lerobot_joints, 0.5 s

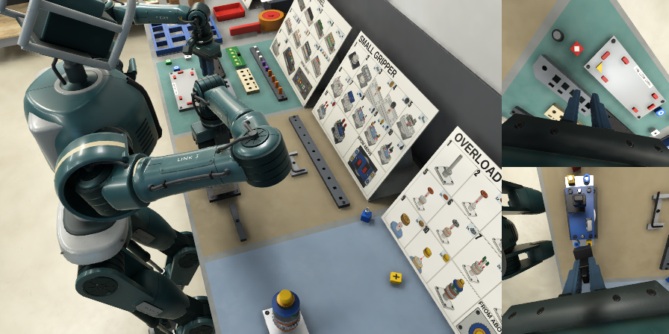R joints 106 23 -98 126 -79 80 1, 294 -39 160, 0 0 -100, 99 17 0, 13. L joints 116 91 -119 113 -92 87 -127, 350 447 109, 0 0 -100, -53 85 0, 20. Torso joints 411. Base. Camera 200 -889 938, 14 71 -69, 96 -26 -7
{"right_j1.pos": 106.1, "right_j2.pos": 23.4, "right_j3.pos": -97.7, "right_j4.pos": 126.4, "right_j5.pos": -78.7, "right_j6.pos": 80.5, "right_j7.pos": 1.2, "right_grip.pos": 12, "left_j1.pos": 116.3, "left_j2.pos": 91.2, "left_j3.pos": -119.4, "left_j4.pos": 112.8, "left_j5.pos": -91.8, "left_j6.pos": 87.4, "left_j7.pos": -126.5, "left_grip.pos": 18, "t1.pos": 410.7, "forward.pos": 0.0, "left.pos": 0.0, "turn_left.pos": 0.0}

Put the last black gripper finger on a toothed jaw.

{"right_j1.pos": 112.2, "right_j2.pos": 17.5, "right_j3.pos": -98.9, "right_j4.pos": 122.4, "right_j5.pos": -72.9, "right_j6.pos": 77.1, "right_j7.pos": 49.2, "right_grip.pos": 0, "left_j1.pos": 116.3, "left_j2.pos": 91.2, "left_j3.pos": -119.5, "left_j4.pos": 112.8, "left_j5.pos": -91.8, "left_j6.pos": 87.3, "left_j7.pos": -126.6, "left_grip.pos": 18, "t1.pos": 411.1, "forward.pos": 0.0, "left.pos": 0.1, "turn_left.pos": 0.0}
